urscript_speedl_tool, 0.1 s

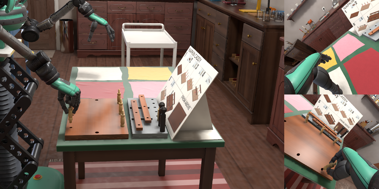R -250 554 1316, 0 100 0, 99 -1 11, 4, tips 16 33 124, 16 59 125, 6 45 62, -10 43 55, -22 42 51. L -199 415 1935, 1 100 0, -99 1 -12, 96, tips 15 12 123, 21 -106 124, 4 -106 125, -13 -107 122, -28 -104 102. Base. Camera 1406, 1 34 94, 100 -3 0

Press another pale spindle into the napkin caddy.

speedl(in_tool([0.001, -0.002, 0.016, 0.00, 0.00, 0.00]), a=5) # right
rq_move(255) # right
set_thumb([0.000, 0.000, 0.000]) # right
set_index([0.000, 0.000, 0.000]) # right
set_middle([0.000, 0.000, 0.000]) # right
set_ring([0.000, 0.000, 0.000]) # right
set_little([0.000, 0.000, 0.000]) # right
speedl(in_tool([0.000, 0.000, 0.000, 0.00, 0.00, 0.00]), a=5) # left
rq_move(0) # left
set_thumb([0.000, 0.000, 0.000]) # left
set_index([0.000, 0.000, 0.000]) # left
set_middle([0.000, 0.000, 0.000]) # left
set_ring([0.000, 0.000, 0.000]) # left
set_little([0.000, 0.000, 0.000]) # left
set_base([0.000, 0.000, 0.00])
